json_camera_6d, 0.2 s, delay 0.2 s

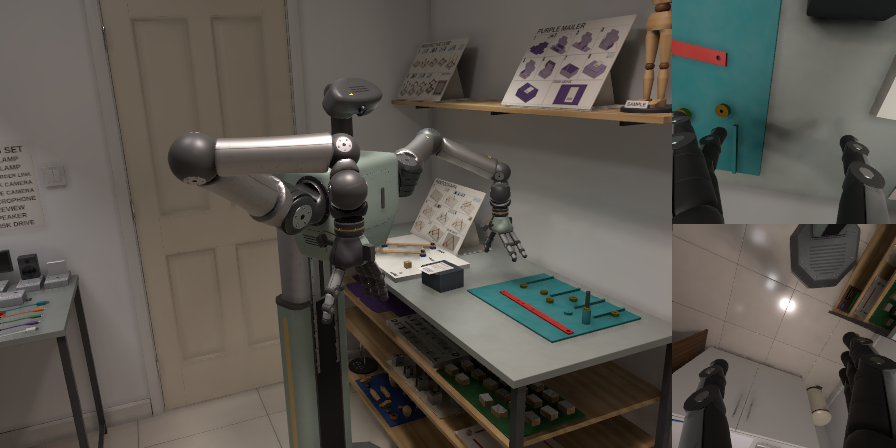R 34 159 1095, 5 96 27, 68 -23 70, 126, tips 0 -75 145, 23 74 147, 0 74 147, -23 74 147. L 621 110 2043, 7 97 23, -43 -18 88, 126, tips 0 75 145, 23 -101 130, 0 -74 147, -23 -103 129. Base. Camera 800, -5 -96 -27
{"right": {"position": [0.034, 0.159, 1.095], "rotation": [-0.732, -0.147, 0.666, 0.680, -0.229, 0.697], "gripper": 0.126, "thumb": [0.000, -0.075, 0.145], "index": [0.023, 0.074, 0.147], "middle": [0.000, 0.074, 0.147], "ring": [-0.023, 0.074, 0.147]}, "left": {"position": [0.621, 0.110, 2.043], "rotation": [-0.901, 0.159, -0.404, -0.429, -0.182, 0.885], "gripper": 0.126, "thumb": [0.000, 0.075, 0.145], "index": [0.023, -0.101, 0.130], "middle": [0.000, -0.074, 0.147], "ring": [-0.023, -0.103, 0.129]}, "base": [0.000, 0.000, 0.000]}

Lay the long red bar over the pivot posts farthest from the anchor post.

{"right": {"position": [0.033, 0.159, 1.095], "rotation": [-0.732, -0.146, 0.666, 0.680, -0.227, 0.697], "gripper": 0.126, "thumb": [0.000, -0.075, 0.145], "index": [0.023, 0.074, 0.147], "middle": [0.000, 0.074, 0.147], "ring": [-0.023, 0.074, 0.147]}, "left": {"position": [0.620, 0.109, 2.044], "rotation": [-0.901, 0.161, -0.404, -0.429, -0.180, 0.885], "gripper": 0.126, "thumb": [0.000, 0.076, 0.145], "index": [0.023, -0.102, 0.130], "middle": [0.000, -0.074, 0.147], "ring": [-0.023, -0.102, 0.130]}, "base": [0.028, -0.009, -0.097]}
